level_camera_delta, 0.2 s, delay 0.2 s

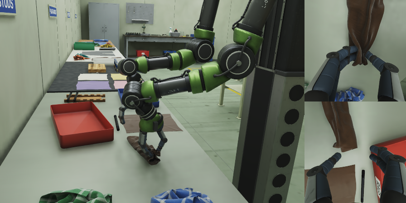R -69 415 1074, -16 95 -27, -93 -24 -28, 69, tips 0 -44 145, 12 43 147, -12 43 147. L 10 462 892, 0 100 0, 92 0 39, 15, tips 0 30 145, 12 -2 146, -12 -3 146. Base. Camera 1316, 1 29 96, 100 -4 0

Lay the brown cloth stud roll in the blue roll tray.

R500500500500500500501t500500500i500500500m500501500 L500500500500500500485t500475492i500518491m500518491 B500500500
